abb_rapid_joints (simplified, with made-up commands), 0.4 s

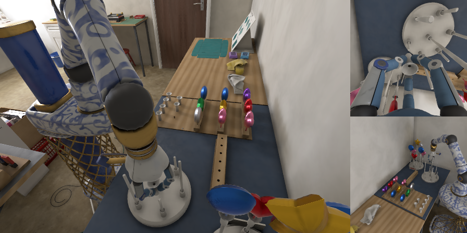R joints 31 38 -13 83 10 60 -122, 469 -338 189, 1 1 -100, 25 97 1, 10, tips 0 -12 147, 12 7 148, -12 6 147. Torso joints 573. Base. Camera 601 -533 600, -23 73 -64, 97 24 -7
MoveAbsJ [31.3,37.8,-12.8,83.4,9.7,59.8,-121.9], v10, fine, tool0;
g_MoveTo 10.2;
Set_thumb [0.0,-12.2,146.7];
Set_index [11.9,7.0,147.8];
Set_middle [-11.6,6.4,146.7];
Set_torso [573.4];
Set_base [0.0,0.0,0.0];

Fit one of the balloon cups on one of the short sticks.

MoveAbsJ [33.6,40.2,-10.9,84.1,12.1,57.0,-124.1], v80, fine, tool0;
g_MoveTo 0.0;
Set_thumb [0.0,-5.5,143.5];
Set_index [-3.2,-0.1,139.6];
Set_middle [-0.1,2.8,140.8];
Set_base [0.1,0.1,0.0];
